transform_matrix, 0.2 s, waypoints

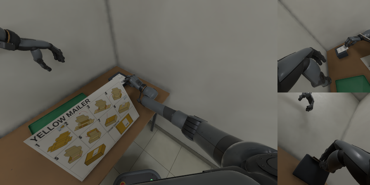R 726 15 834, 63 62 -47, 33 33 88, 0, tips 17 37 124, 24 52 125, 6 52 125, -13 40 60. L 598 328 1097, 7 -5 -100, -87 49 -9, 52, tips 17 -12 124, 27 -81 125, 6 -81 125, -16 -81 121. Base. Head -7 49. Camera 128 -9 1378, 66 -8 -75, -12 -99 0
right matrix: -0.699 0.334 0.632 0.726 0.715 0.329 0.617 0.015 -0.001 0.883 -0.469 0.834; gripper: 0.000; thumb: 0.017 0.037 0.124; index: 0.024 0.052 0.125; middle: 0.006 0.052 0.125; ring: -0.013 0.040 0.060
left matrix: -0.494 -0.866 0.074 0.598 -0.869 0.492 -0.052 0.328 0.009 -0.090 -0.996 1.097; gripper: 0.052; thumb: 0.017 -0.012 0.124; index: 0.027 -0.081 0.125; middle: 0.006 -0.081 0.125; ring: -0.016 -0.081 0.121
base: 0.000 0.000 0.000
head: -0.120 0.849

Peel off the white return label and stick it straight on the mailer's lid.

right matrix: -0.699 0.336 0.632 0.726 0.716 0.329 0.616 0.014 -0.001 0.883 -0.470 0.852; gripper: 0.001; thumb: 0.018 0.044 0.121; index: 0.024 0.048 0.124; middle: 0.006 0.048 0.123; ring: -0.013 0.041 0.057
left matrix: -0.495 -0.866 0.074 0.598 -0.869 0.492 -0.052 0.328 0.009 -0.090 -0.996 1.097; index: 0.026 -0.081 0.125
base: 0.001 0.000 0.000
